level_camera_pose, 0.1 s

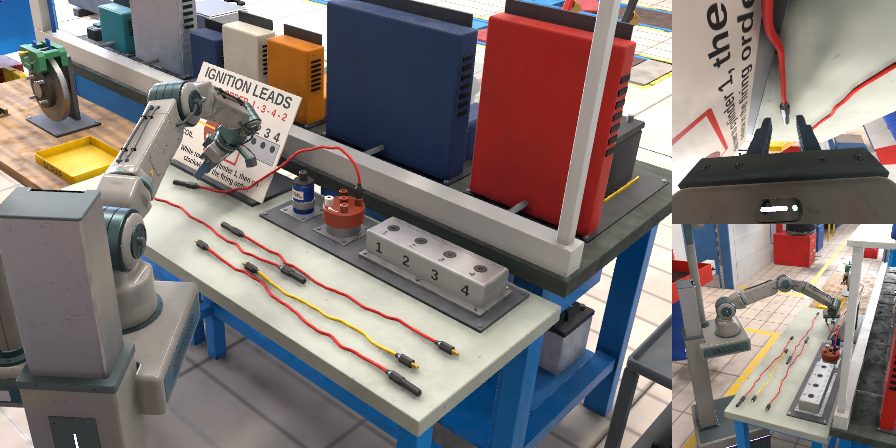R -353 925 1908, -57 79 23, -37 0 -93, 34. Base. Camera 983, 1 49 87, 100 -1 0
R412731727443579523463500407034 B500500500

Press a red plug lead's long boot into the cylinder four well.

R412732727443579523463500407034
